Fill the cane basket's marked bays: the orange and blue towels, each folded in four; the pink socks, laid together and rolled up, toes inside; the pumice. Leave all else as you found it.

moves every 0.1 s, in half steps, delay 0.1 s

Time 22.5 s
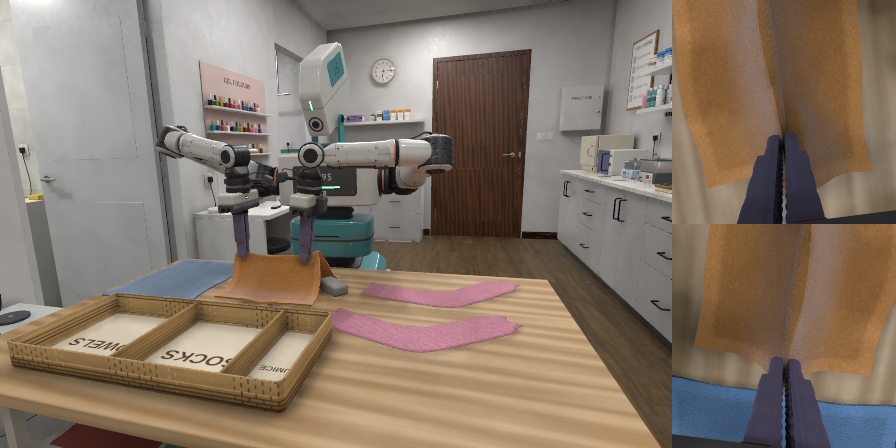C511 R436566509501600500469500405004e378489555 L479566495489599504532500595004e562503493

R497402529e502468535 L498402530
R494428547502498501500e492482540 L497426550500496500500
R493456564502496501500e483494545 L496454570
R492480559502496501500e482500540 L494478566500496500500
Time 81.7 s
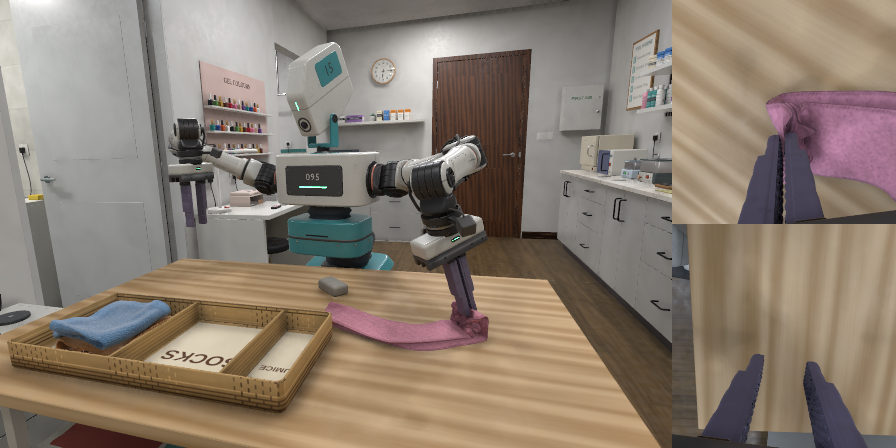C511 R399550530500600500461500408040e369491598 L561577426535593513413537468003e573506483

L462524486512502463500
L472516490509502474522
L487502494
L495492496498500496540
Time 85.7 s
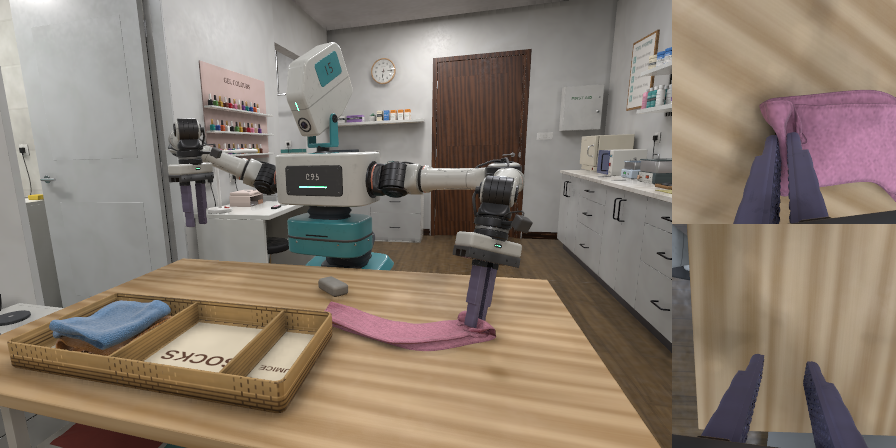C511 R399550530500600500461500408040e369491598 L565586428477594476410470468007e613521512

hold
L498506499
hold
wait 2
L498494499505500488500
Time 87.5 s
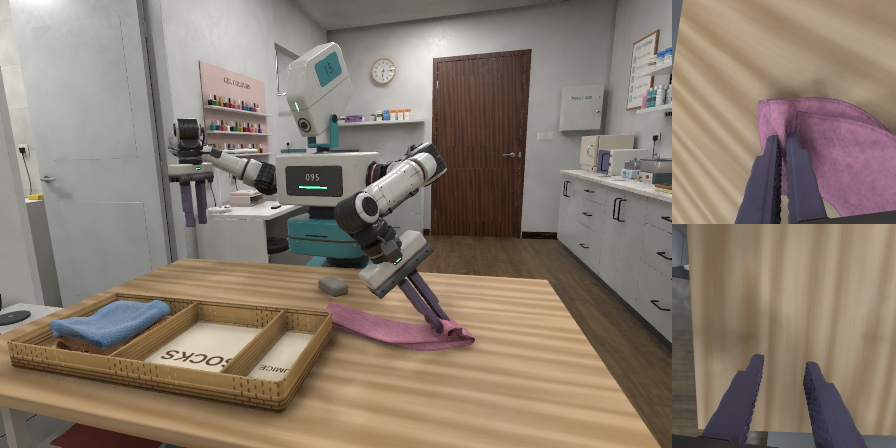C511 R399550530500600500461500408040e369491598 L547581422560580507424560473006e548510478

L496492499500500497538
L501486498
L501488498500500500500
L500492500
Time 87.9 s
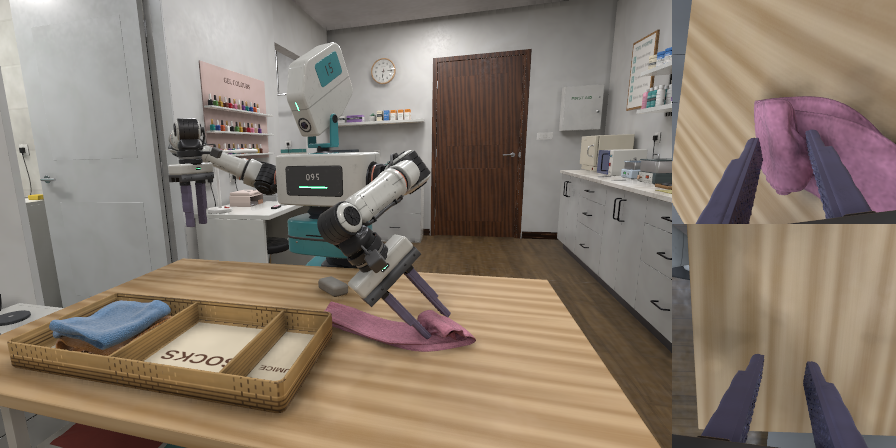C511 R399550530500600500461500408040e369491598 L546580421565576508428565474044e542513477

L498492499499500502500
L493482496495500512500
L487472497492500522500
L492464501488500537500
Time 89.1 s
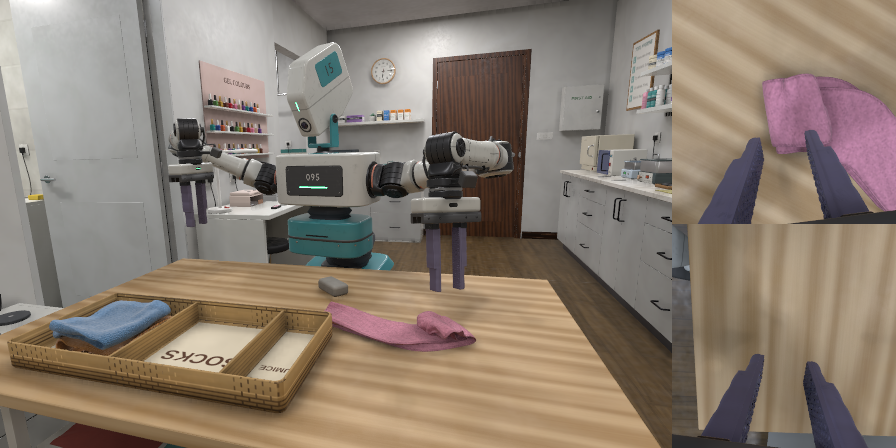C511 R399550530500600500461500408040e369491598 L553567431497598483406491466041e602509501

L503500503
hold
hold
hold
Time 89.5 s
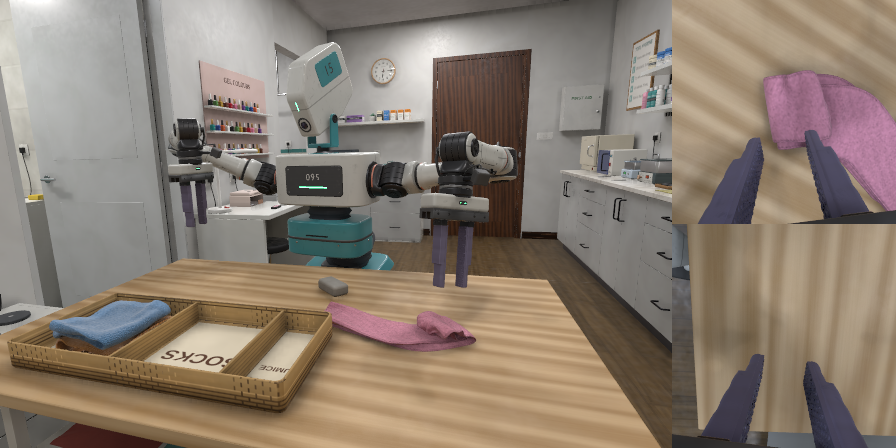C511 R399550530500600500461500408040e369491598 L554566432491598481407485467041e605512504

hold
L502516488504502508500
L504534477507502516503
L504548470510502522500
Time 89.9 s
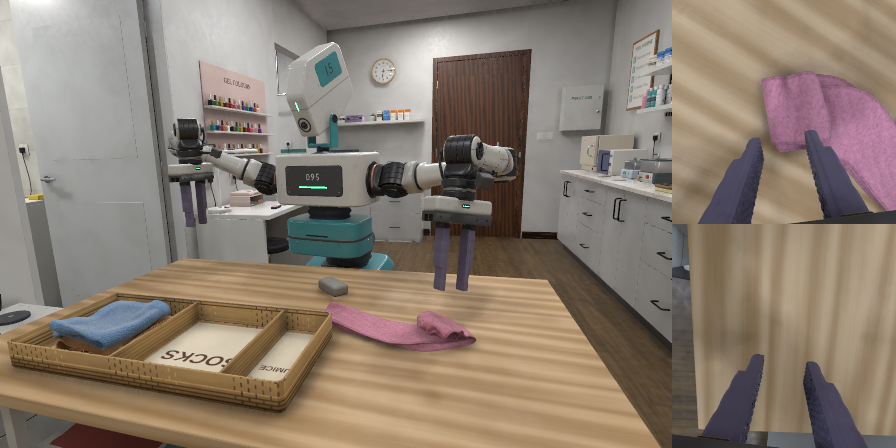C511 R399550530500600500461500408040e369491598 L555569430487598483407482467041e605512504

L501552467511504525500
L502550476507504516500
L502544488502502507500
L500538497e500502500
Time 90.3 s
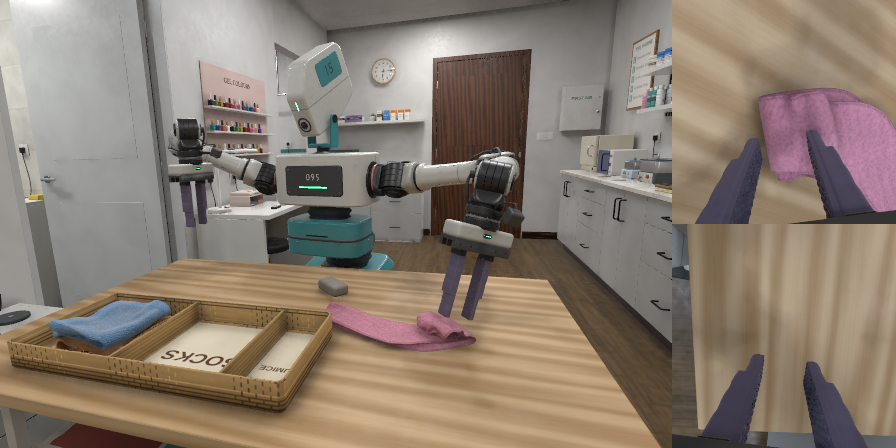C511 R399550530500600500461500408040e369491598 L555580425473596491410471468044e603514501

L500534500500500500489
L497520500
L499512502500500500478
L497508500
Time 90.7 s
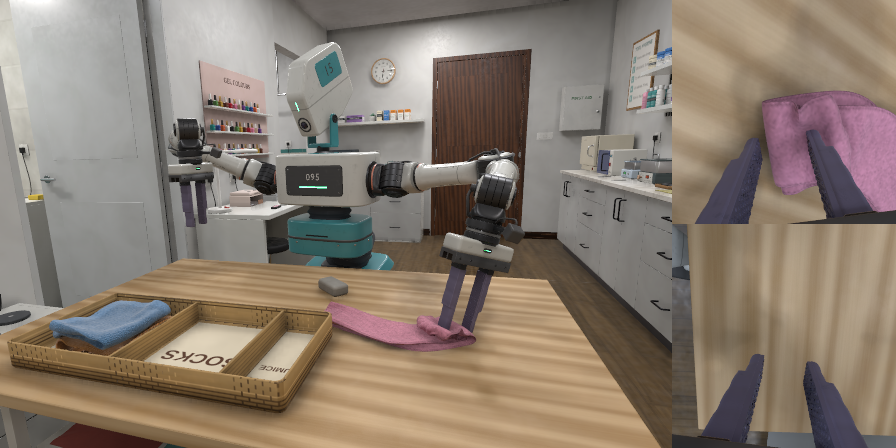C511 R399550530500600500461500408040e369491598 L555585425472596491410471468044e602515500

L497510500500500500467
L494508498
L498506499500498500494
L498506499500498500494
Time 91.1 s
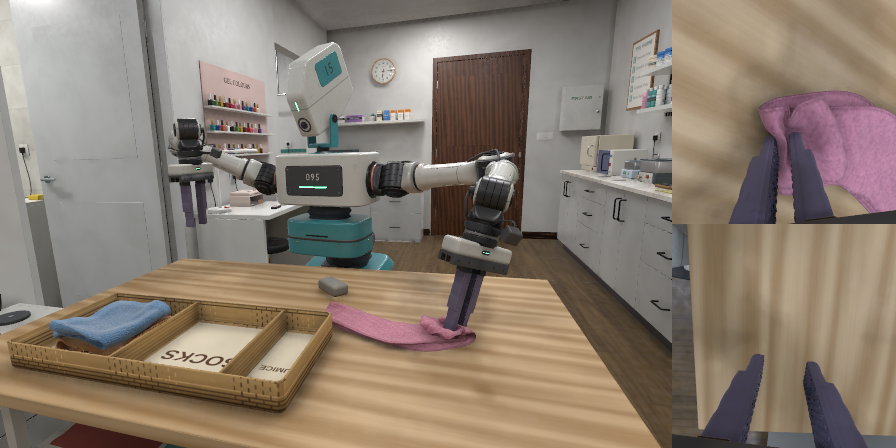C511 R399550530500600500461500408040e369491598 L554586424472595490410470468006e602515500

hold
L500506500
L498506499503502497500
L496494499503508487500
L491478498505512475500
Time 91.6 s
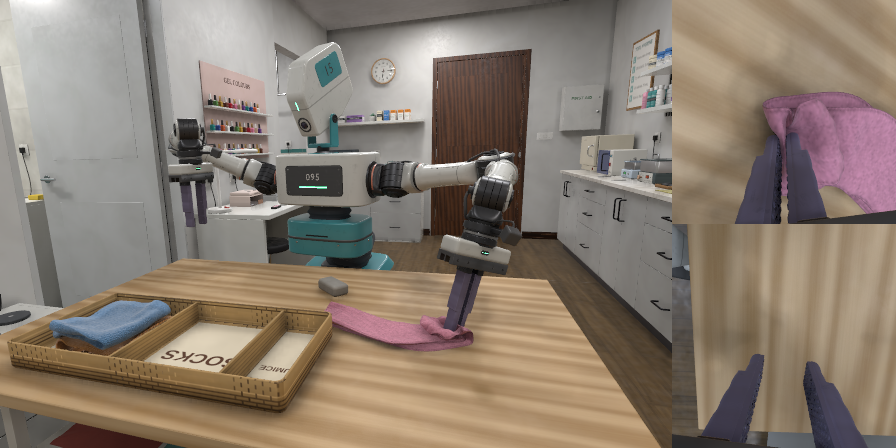C511 R399550530500600500461500408040e369491598 L554586424472596490410471468006e602515499

L485460496510518464500
L482448493512524455500
L477456493510528451500
L470470496508528450500
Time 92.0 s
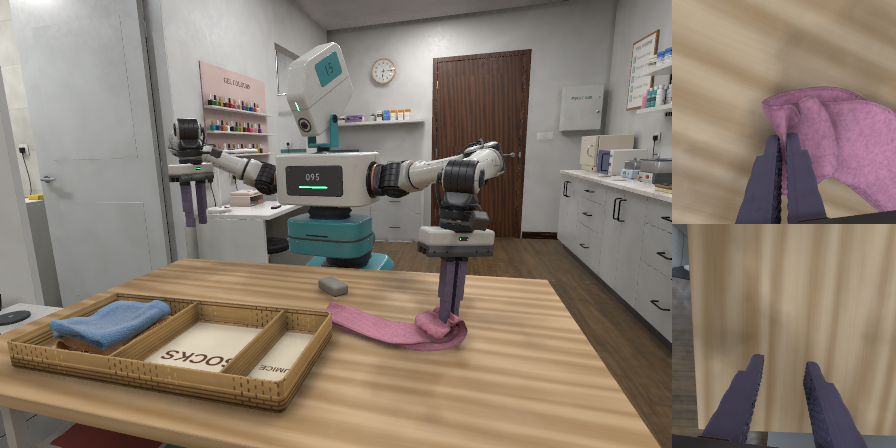C511 R399550530500600500461500408040e369491598 L551578423497600499402496480006e589507490

L461492493504528449500
L454510493501528449500
L451524496501522449490
L449530499500516450500
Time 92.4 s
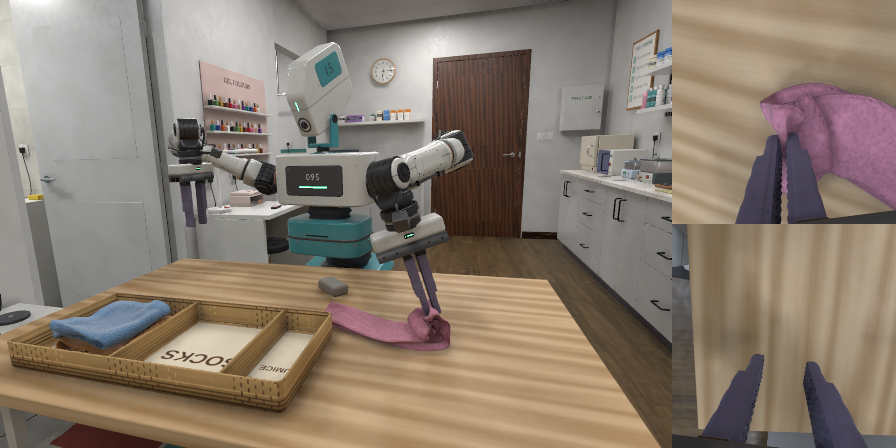C511 R399550530500600500461500408040e369491598 L543576422535594499406535501006e565502482

L457528501499508457500
L470522501497502469520
L484508500497500485500
L496494499500500494539
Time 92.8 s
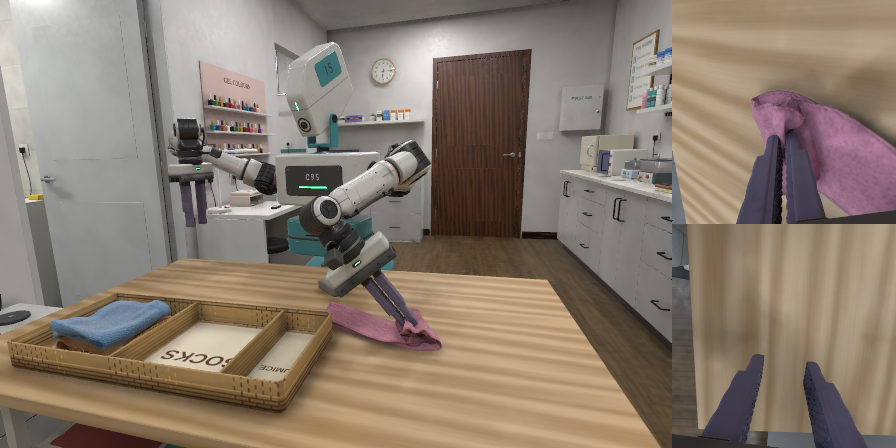C511 R399550530500600500461500408040e369491598 L534581422563578495423563507005e540509478

L500488500500502500500
L500488500
L500492500
L499494502500500503500
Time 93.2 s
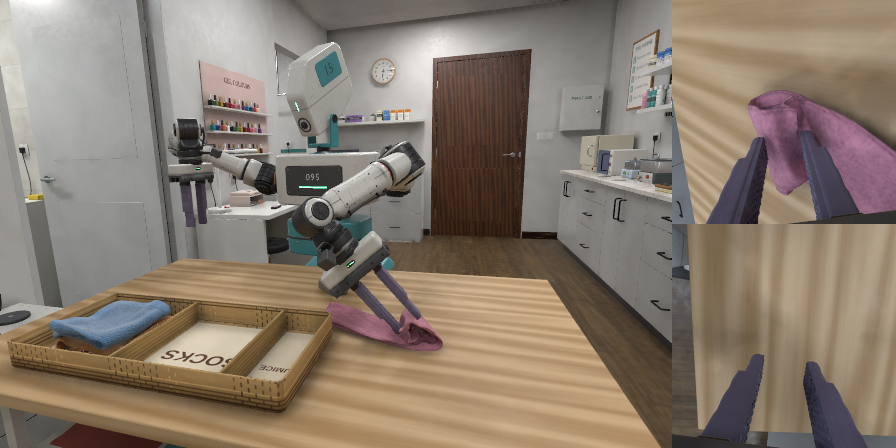C511 R399550530500600500461500408040e369491598 L533579422564576494424565507043e539508479

L492482501501500511500
L486470501502498523500
L495462503503498539500e568456510
L509464505504500551497e605458515
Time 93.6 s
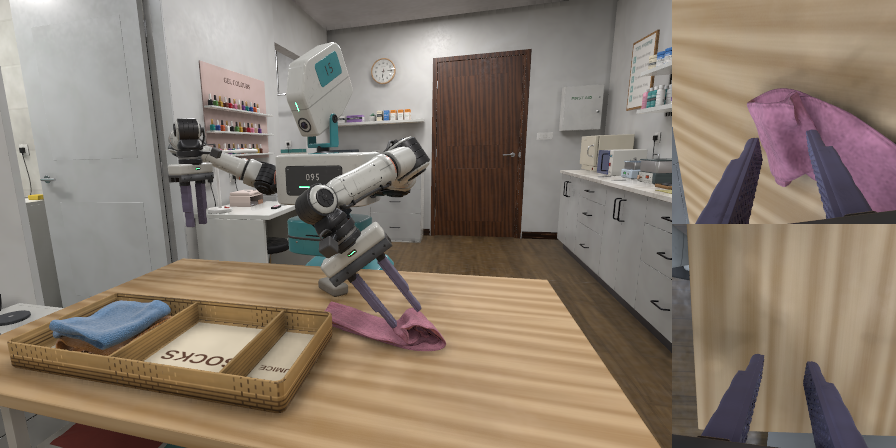C511 R399550530500600500461500408040e369491598 L531575422557582495419558507044e543505479

L530472507505500556500
L549482507505500559500
L555486507505500559500
L552486507505500554500
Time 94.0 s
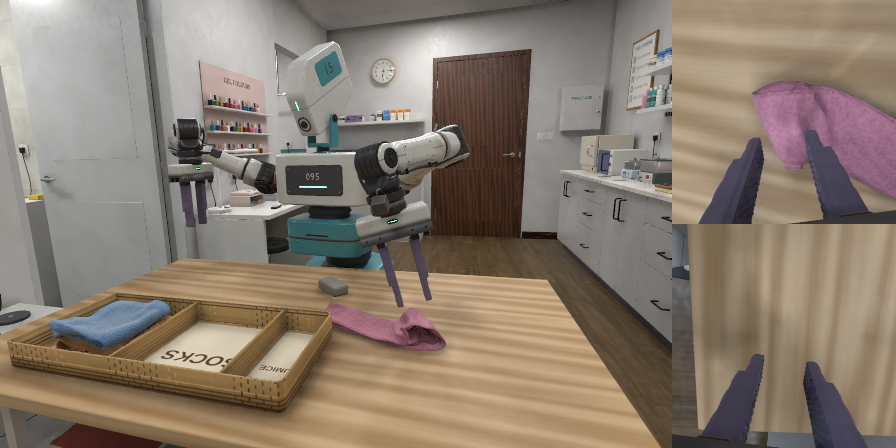C511 R399550530500600500461500408040e369491598 L537569423519598498402520509041e570500484

L542488506505500541500
L527492505504500527500
L513496503503500513500
hold
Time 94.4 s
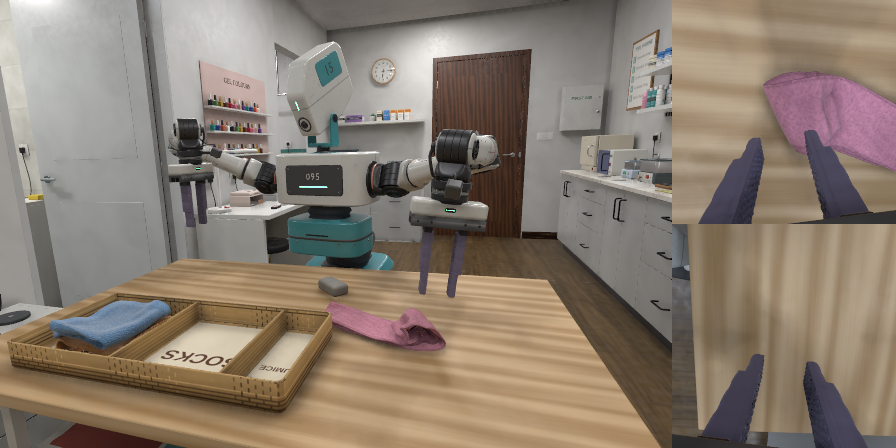C511 R399550530500600500461500408040e369491598 L546566425487599501401487509041e588505491

L501500498500498500500
hold
L500504500500500500500
L491518495500500506500
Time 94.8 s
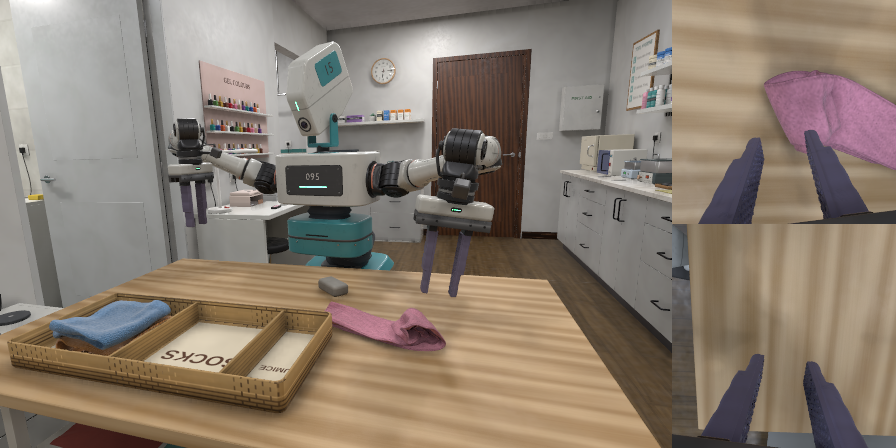C511 R399550530500600500461500408040e369491598 L547566425485599502401485508041e589505491

L483532489501500514505
L480546483500500518500
L480552483500500518500
L486550488501500514500
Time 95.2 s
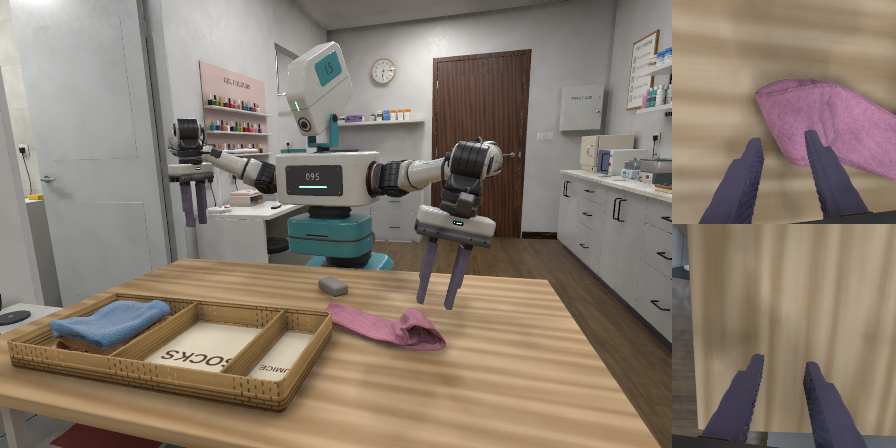C511 R399550530500600500461500408040e369491598 L544573422477597502403476509041e589509490

L493542496
L497536500
L500532500500500500489
L498522499
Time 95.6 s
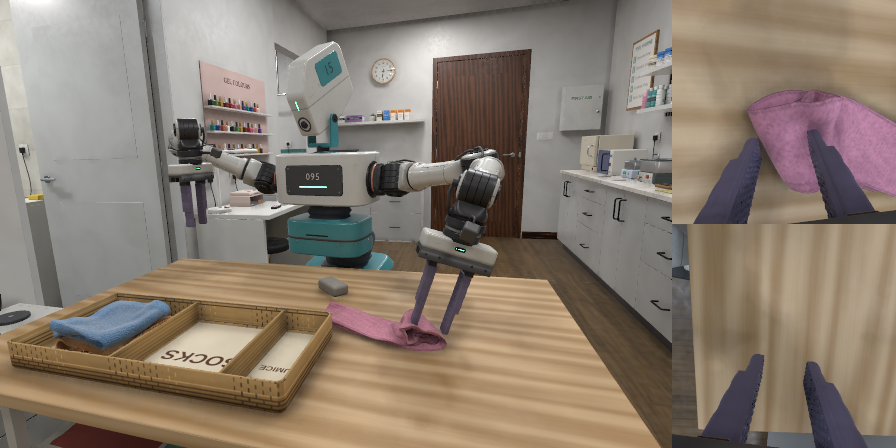C511 R399550530500600500461500408040e369491598 L542582421471596503405470508046e589513489

L497510500498500499477
L497508500
L497508500500500500490
L502510501501498498490
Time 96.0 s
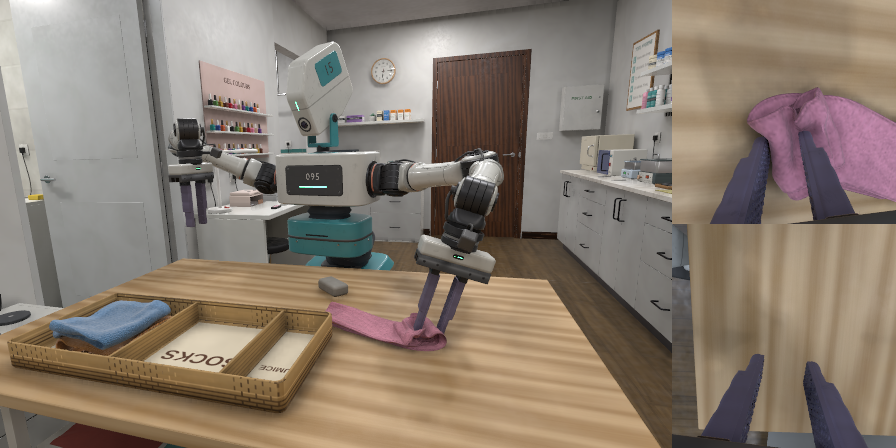C511 R399550530500600500461500408040e369491598 L541585421470595502405470509024e589514489

L503512500501500498490
L500512500501500498490
hold
L499510502501500498490
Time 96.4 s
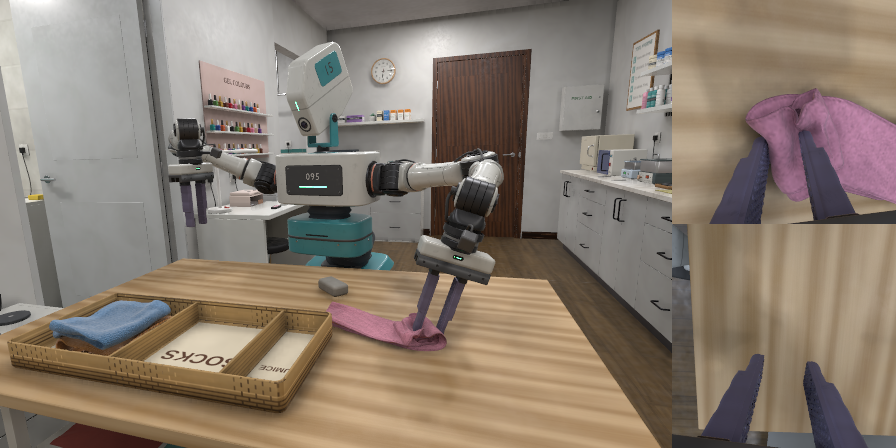C511 R399550530500600500461500408040e369491598 L541585421470595502405470508030e588514489

L504514501500500497492
L500512500500500497490
L499510502501500496490
L497500503499506489490
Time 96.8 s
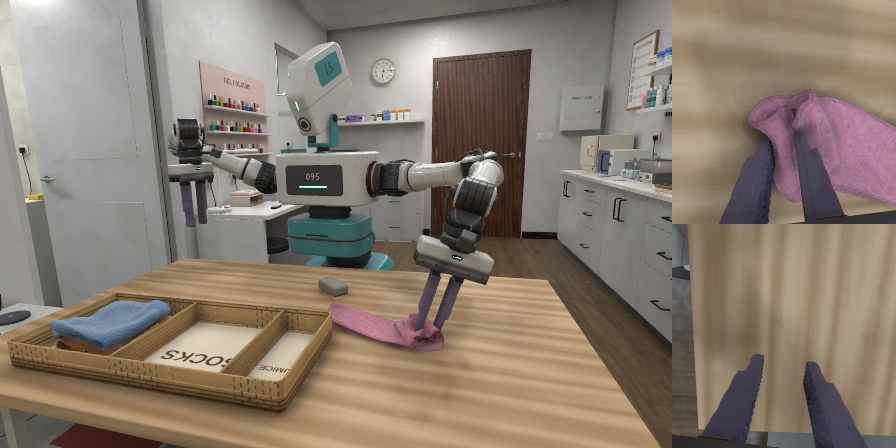C511 R399550530500600500461500408040e369491598 L540585421469595502405469508021e589514489

L493486502497514479491
L490470502496522468493e460464485
L486456504492526460495e452450486
L481452505488528458495
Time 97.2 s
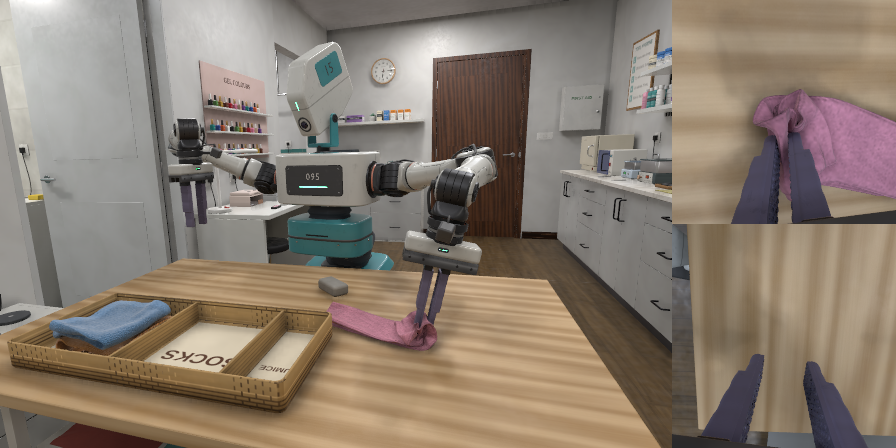C511 R399550530500600500461500408040e369491598 L538582421483599502403483518009e584510487

L478460505488530458495
L472478508487532460495
L464494512484532460500
L460508516481530460500
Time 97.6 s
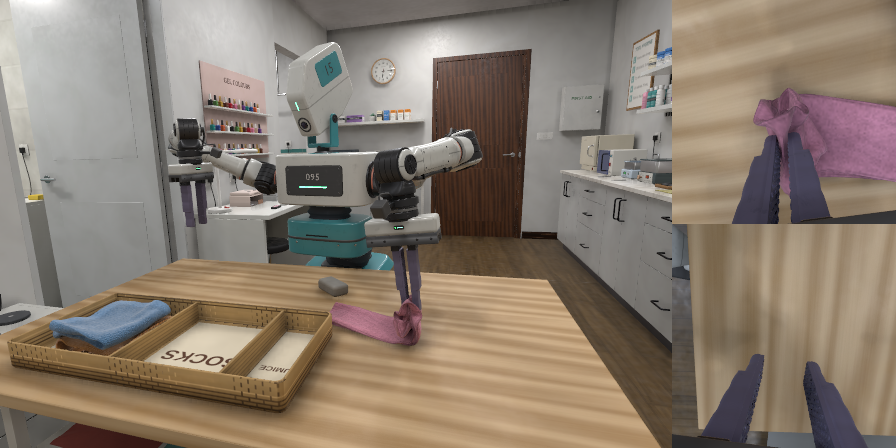C511 R399550530500600500461500408040e369491598 L533574423514599492410516540009e573501484

L458518519480528462500
L458528522477520462500e445506485
L458532525476512464500
L466528521480506470500
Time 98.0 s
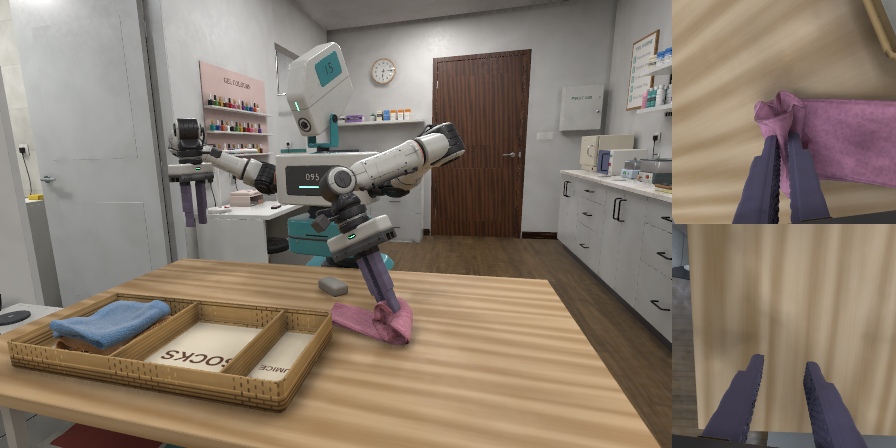C511 R399550530500600500461500408040e369491598 L524577427539588471429548551009e561499482

L477518515487502481517
L491506508495500491500
L497494503498500496535
L500488500500500500500
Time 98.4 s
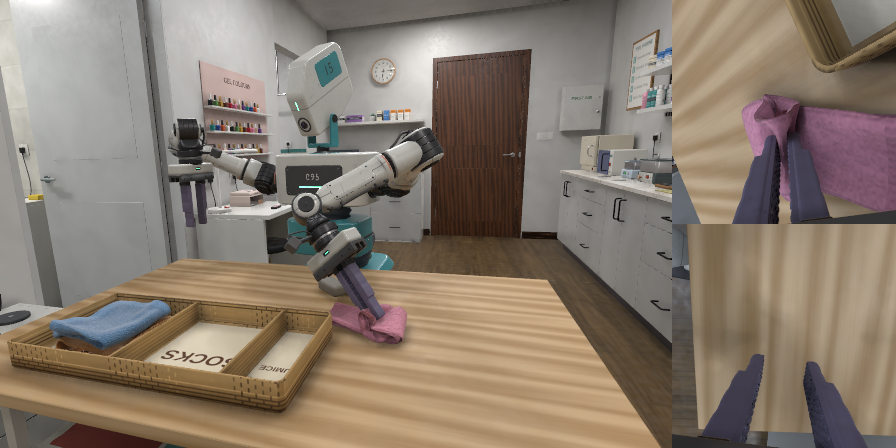C511 R399550530500600500461500408040e369491598 L519581430551576461439564546008e550500480

L499484502502500501500
L493476505508500509500
L489468509514500520500
L498462506523500532500
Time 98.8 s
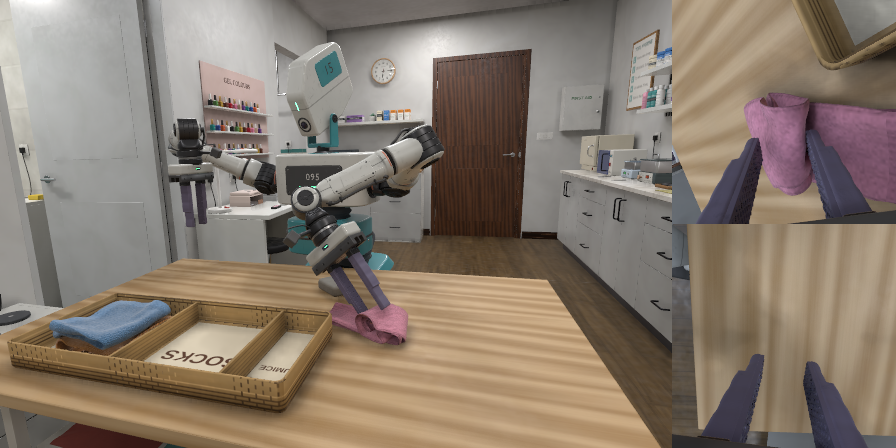C511 R399550530500600500461500408040e369491598 L518577431549579463437562548043e551499481

L511462499531500541500
L532472487535500545500
L549484479535500545497
L555488475535500545500
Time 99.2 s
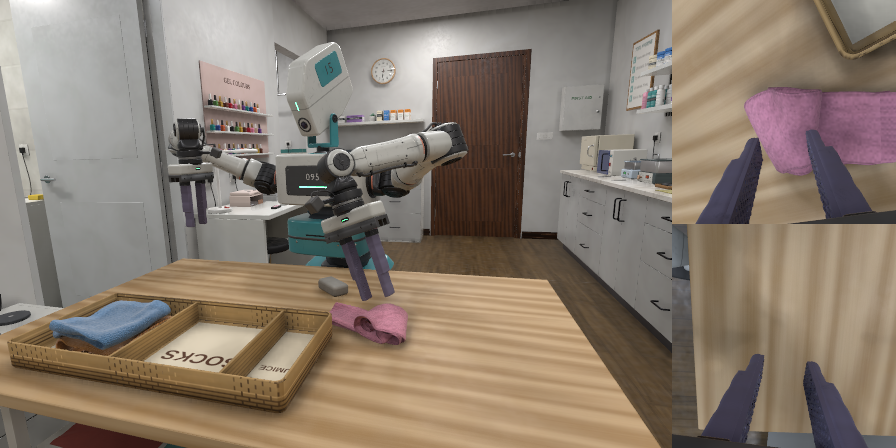C511 R399550530500600500461500408040e369491598 L521569431524595482424530558043e567499483

L552488476532500543496
L540490481524500533500
L527492486515500523500
L514496493
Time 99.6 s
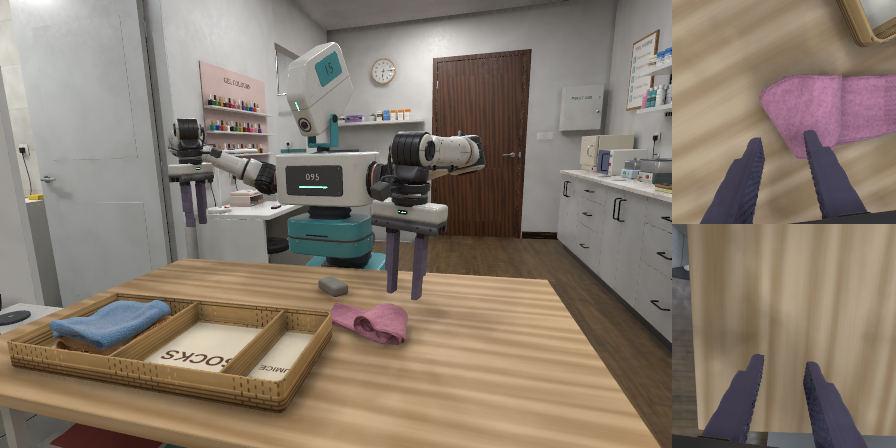C511 R399550530500600500461500408040e369491598 L532567426493600506420490560039e577505485

L504500498502500501500
hold
hold
hold
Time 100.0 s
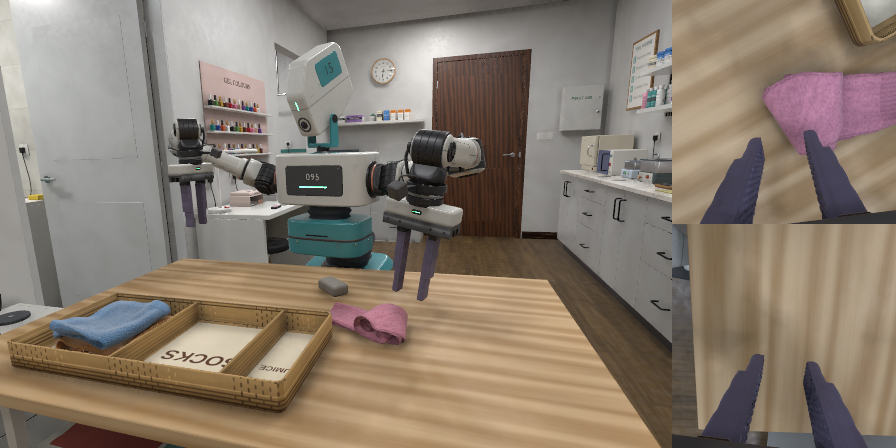C511 R399550530500600500461500408040e369491598 L533566425488599509421485560039e577506485

hold
hold
L491516498503500505505
L481532497508500512510
L474546497511500515500
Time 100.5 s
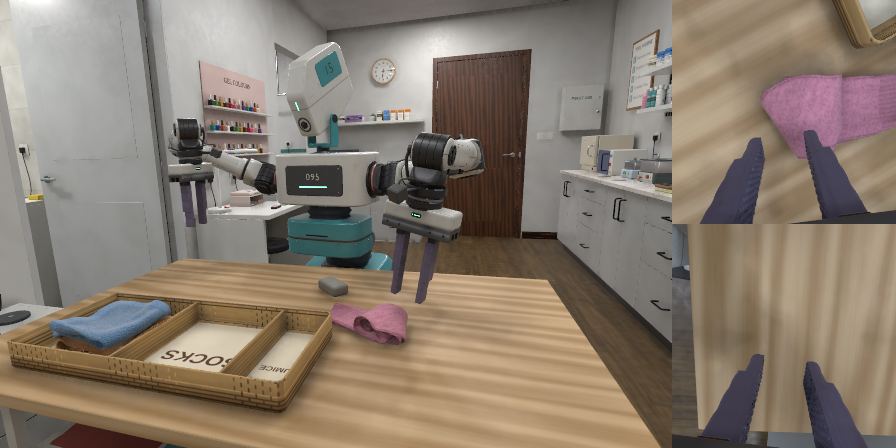C511 R399550530500600500461500408040e369491598 L532569425485598511422481559039e576507484

L474550497511500515500
L483548499508500509500
L493542499
L500536500
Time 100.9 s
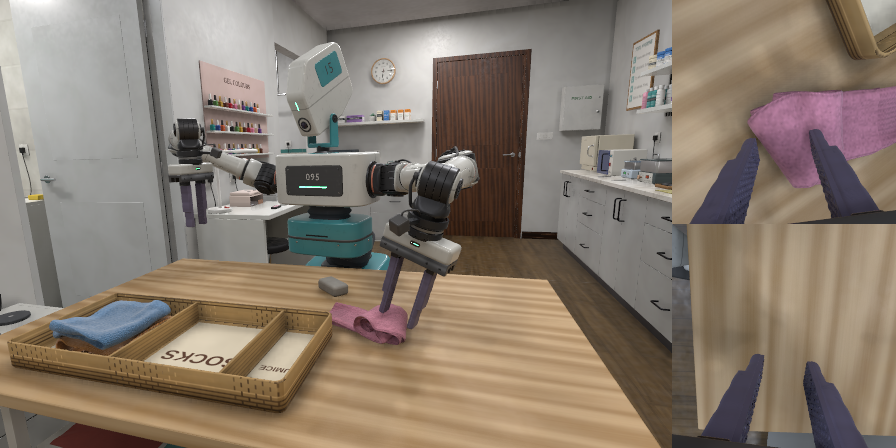C511 R399550530500600500461500408040e369491598 L527579424477596518424471558049e572513481

L502532501499500502488
L500522500
L499510502500500500490
L497506500
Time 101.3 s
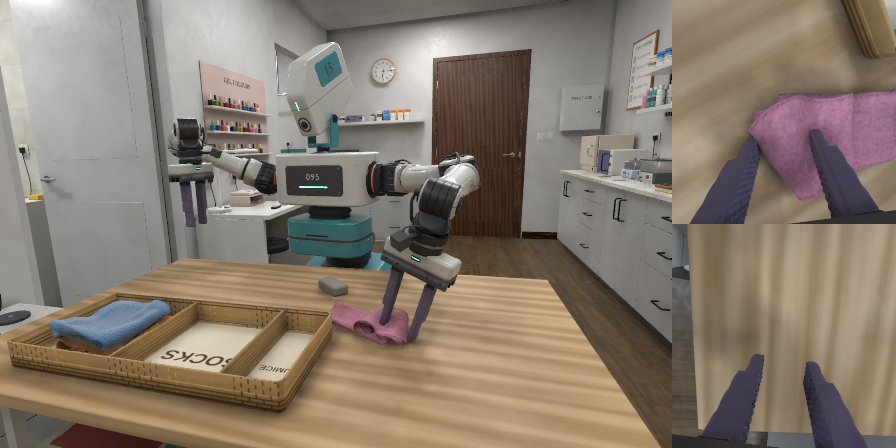C511 R399550530500600500461500408040e369491598 L527585424476596518424470558050e573516481

L497506500
L499506502498500499490
L499506502498500499490
L499506502501500498490
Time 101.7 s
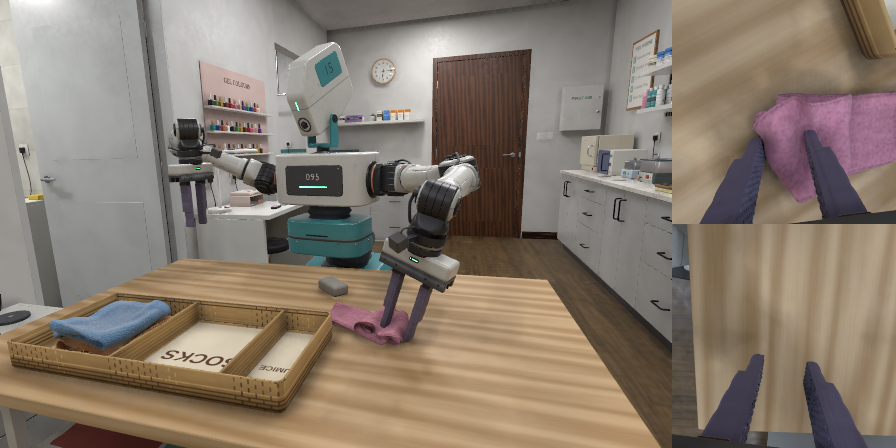C511 R399550530500600500461500408040e369491598 L527585424476596517424471558039e573516481

L499508502501500498490
L499508502500500500490
L497506503500500500490
L502508501500500497490
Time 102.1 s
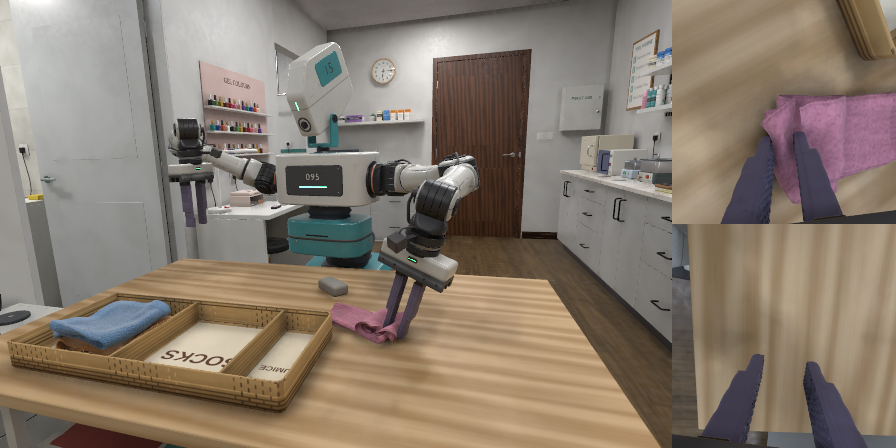C511 R399550530500600500461500408040e369491598 L526585425476595518424470558019e573516481

L499506502498500496490
L496492505493500489490e506480505
L492474509486500480500e509462508
L484456513477500468494
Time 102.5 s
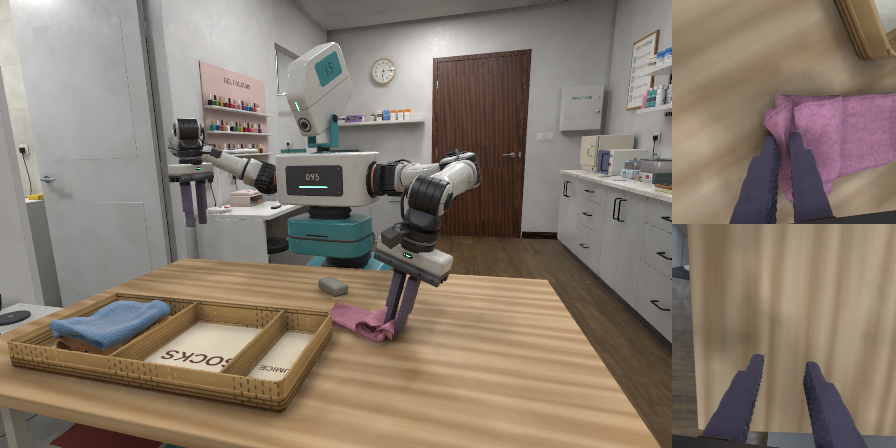C511 R399550530500600500461500408040e369491598 L526583426481597514422477558011e574514482

L479442516471500460494
L471448522468500457494
L464468527468500457500
L456496531469500456495
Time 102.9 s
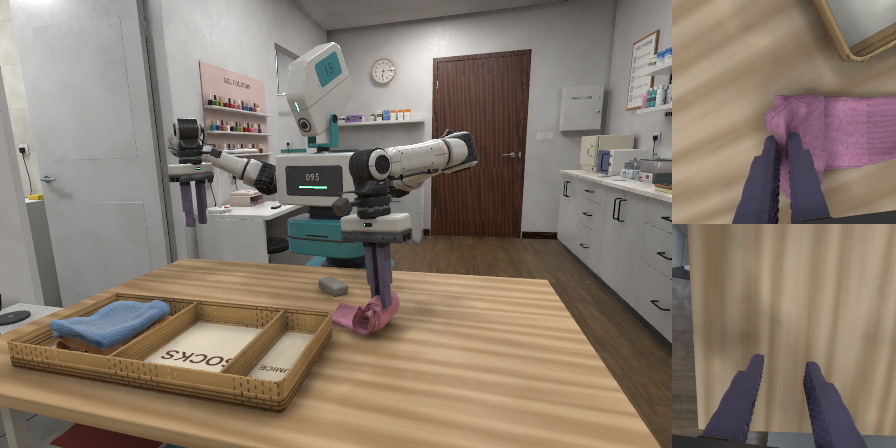C511 R399550530500600500461500408040e369491598 L520573430511599491421514560009e572503483

L452516535469500456500
L452530535471500460500
L456536534473500464500
L465532526478500471500
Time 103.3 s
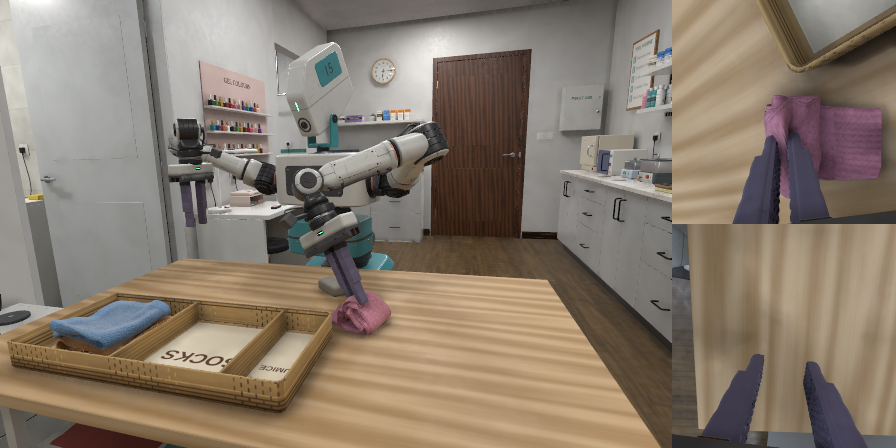C511 R399550530500600500461500408040e369491598 L510577437541586469432551552008e554497481

L477524518484500479518
L489508509492500491500
L497494503497500497536
L500486500500500500500e496486505
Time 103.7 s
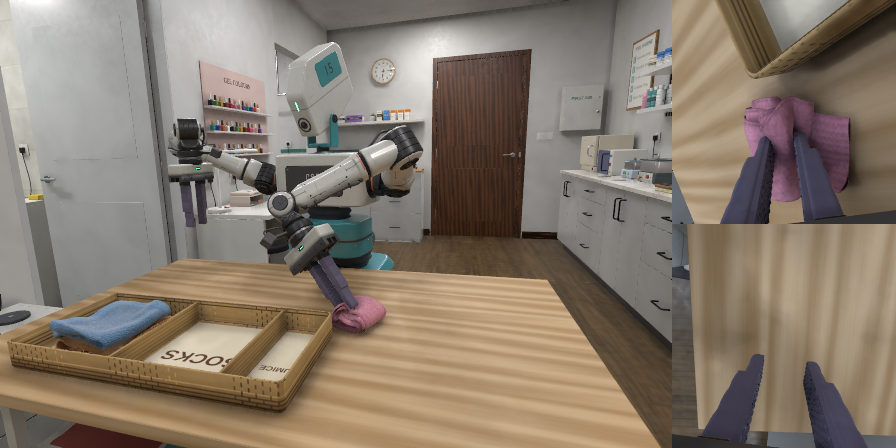C511 R399550530500600500461500408040e369491598 L506580441552576460439565546031e538499481

L497486500503500503500
L493478505508500509500
L491468508516500519500
L498462506524500531500
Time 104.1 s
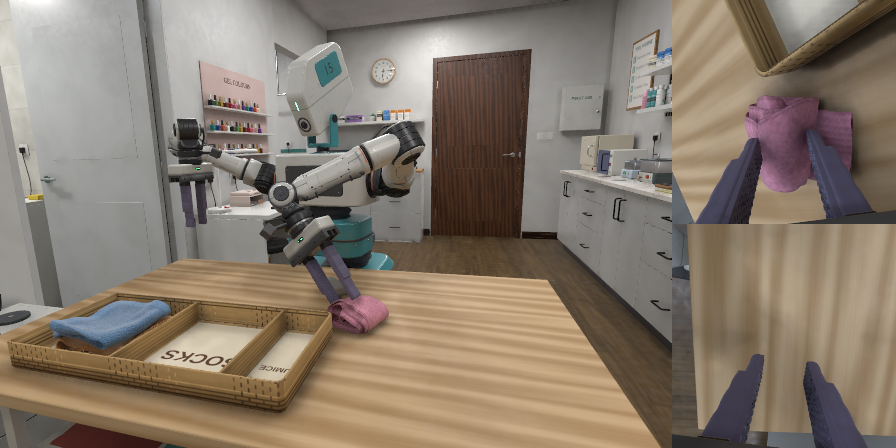C511 R399550530500600500461500408040e369491598 L504576442548580464437560548044e540496482

L513462497531500541500
L536472486534500547497
L553484474534500547500
L560490469535500545500
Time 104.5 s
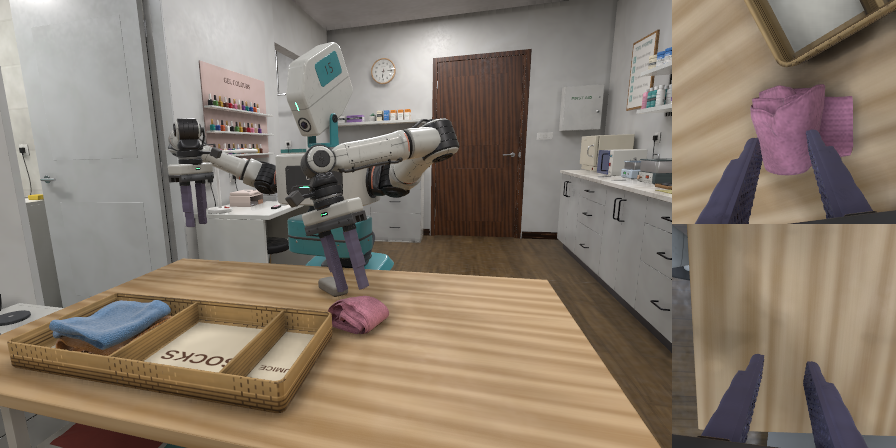C511 R399550530500600500461500408040e369491598 L509569440520597485423525559044e560496483

L556490471533500541500
L544490479523500532500
L530492486515500523500
L516496493
